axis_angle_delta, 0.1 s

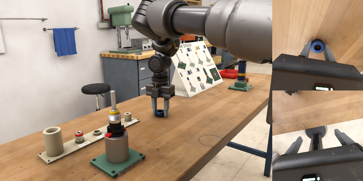R 330 -121 1072, 0 0 -100, 0 -100 0, 110. L 554 -33 817, 0 0 -100, -99 -14 0, 42. Base. Camera 46 660 1154, 65 -71 -27, -74 -67 -4

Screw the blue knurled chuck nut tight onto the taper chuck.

right position: 0.0 0.0 0.0
left position: 0.0 0.2 0.9; rotation: 0.00 0.00 1.00 2.5; gripper: 3.2
base: 0.0 0.0 0.0
